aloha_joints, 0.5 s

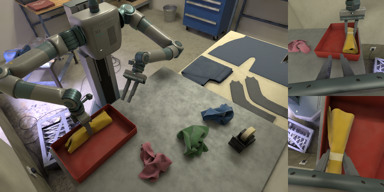R joints 114 73 -123 115 -88 78 -52, 493 -460 39, 0 0 -100, 100 3 0, 43. L joints 65 16 -72 116 -130 57 24, 534 -205 112, 25 -80 -55, -95 -30 0, 30. Torso joints 658. Base. Camera 1131 -593 887, -51 45 -73, 70 71 -5
[1.129, 0.271, -1.255, 2.033, -2.262, 0.991, 0.420, 0.24, 1.990, 1.281, -2.147, 2.008, -1.542, 1.363, -0.906, 0.34, 0.658, 0.000, 0.000, 0.000]

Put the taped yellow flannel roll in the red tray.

[1.129, 0.271, -1.255, 2.033, -2.262, 0.991, 0.420, 0.24, 1.980, 1.280, -2.149, 2.006, -1.547, 1.353, -0.906, 0.26, 0.658, 0.000, 0.000, 0.000]
